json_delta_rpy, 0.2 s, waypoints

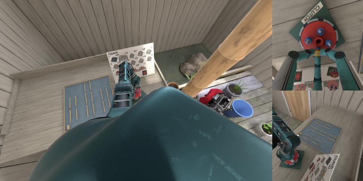R 349 -393 94, -1 -1 -100, 98 19 -1, 14, tips 0 -18 152, 13 8 151, -10 6 150. Base. Head -53 63. Camera 69 -51 885, 28 -36 -89, -79 -61 0

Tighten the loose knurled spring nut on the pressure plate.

{"arm": {"position": {"x": -0.2, "y": 0.1, "z": 0.0}, "rotation": {"roll": 0.3, "pitch": -0.1, "yaw": -0.6}, "grip": 0.00, "thumb": {"thumb_x": 0.0, "thumb_y": 4.0, "thumb_z": -2.0}, "index": {"index_x": -5.0, "index_y": -2.5, "index_z": -2.0}, "middle": {"middle_x": 3.5, "middle_y": -2.0, "middle_z": -2.0}}, "head": {"pan": 0.1, "tilt": 0.0}}
